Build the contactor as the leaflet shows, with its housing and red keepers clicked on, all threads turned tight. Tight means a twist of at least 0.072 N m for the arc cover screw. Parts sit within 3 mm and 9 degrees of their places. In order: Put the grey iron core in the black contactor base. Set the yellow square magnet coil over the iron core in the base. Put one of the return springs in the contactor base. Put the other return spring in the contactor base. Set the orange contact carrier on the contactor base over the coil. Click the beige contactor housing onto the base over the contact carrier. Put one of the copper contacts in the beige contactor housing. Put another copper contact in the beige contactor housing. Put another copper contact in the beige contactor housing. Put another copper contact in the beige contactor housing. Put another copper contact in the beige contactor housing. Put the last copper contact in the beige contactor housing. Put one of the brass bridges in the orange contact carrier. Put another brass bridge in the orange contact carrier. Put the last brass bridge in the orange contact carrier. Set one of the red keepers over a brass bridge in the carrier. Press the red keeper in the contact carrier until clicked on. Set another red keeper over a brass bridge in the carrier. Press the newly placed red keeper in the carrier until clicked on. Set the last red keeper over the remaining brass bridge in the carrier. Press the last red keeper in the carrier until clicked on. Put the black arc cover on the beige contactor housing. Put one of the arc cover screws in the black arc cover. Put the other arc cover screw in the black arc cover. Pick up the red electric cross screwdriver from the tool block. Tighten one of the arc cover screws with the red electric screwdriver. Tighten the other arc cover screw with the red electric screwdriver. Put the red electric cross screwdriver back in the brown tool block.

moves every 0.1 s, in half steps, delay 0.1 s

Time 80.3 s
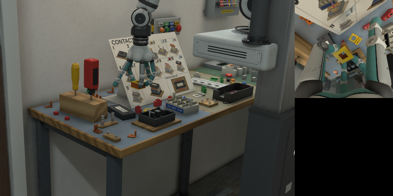C518 R497607631500600501572501431042t500471646i596468642m517523646r484523646l404469642e545454623

B487508500
B478514500
Rm497488495r503487495 B470519501
B463524501
B458527500
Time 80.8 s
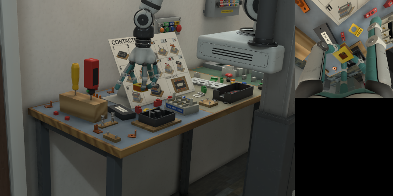C518 R500607619500600501573501431042t500471646i596468642m517523646r483523646l404469642e548454613

B455529500
B455529501
B456528501
B459526500
B464523500
